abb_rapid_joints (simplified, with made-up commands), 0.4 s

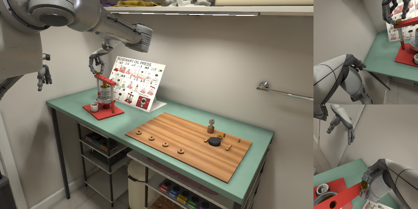R joints 70 22 -65 81 92 -61 -36, 630 106 1067, 1 -1 -100, -18 98 -1, 25, tips 15 30 134, 26 72 135, 7 71 134, -11 47 60. L joints -6 13 -36 144 -31 -114 55, 371 237 1032, 0 0 -100, -82 -57 0, 104, tips 9 10 133, 25 -112 135, 6 -113 135, -11 -113 131. Torso joints 904. Base. Camera -316 -718 1370, 84 38 -38, 43 -90 3
T_ROB_R: MoveAbsJ [70.0,21.9,-65.0,81.1,91.8,-61.4,-36.3], v10, fine, tool0;
T_ROB_R: g_MoveTo 24.8;
T_ROB_R: Set_thumb [15.2,30.2,134.2];
T_ROB_R: Set_index [25.6,71.8,135.3];
T_ROB_R: Set_middle [6.8,70.5,134.0];
T_ROB_R: Set_ring [-10.7,47.1,60.0];
T_ROB_L: MoveAbsJ [-6.5,13.5,-36.0,143.8,-30.5,-114.3,54.7], v10, fine, tool0;
T_ROB_L: g_MoveTo 103.7;
T_ROB_L: Set_thumb [8.8,10.0,133.1];
T_ROB_L: Set_index [24.9,-112.4,134.9];
T_ROB_L: Set_middle [6.5,-112.6,135.3];
T_ROB_L: Set_ring [-11.3,-113.2,131.3];
Set_torso [903.8];
Set_base [0.0,0.0,0.0];

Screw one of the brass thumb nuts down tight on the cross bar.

T_ROB_R: MoveAbsJ [74.4,12.8,-61.1,61.0,104.9,-80.5,-72.9], v300, fine, tool0;
T_ROB_R: g_MoveTo 22.5;
T_ROB_R: Set_thumb [15.7,34.7,133.2];
T_ROB_R: Set_index [25.6,70.6,135.3];
T_ROB_R: Set_middle [6.8,71.7,135.0];
T_ROB_R: Set_ring [-10.7,43.1,71.0];
T_ROB_L: MoveAbsJ [-6.4,13.4,-36.2,143.9,-30.7,-114.5,54.7], v10, fine, tool0;
Set_base [0.0,-0.1,0.0];
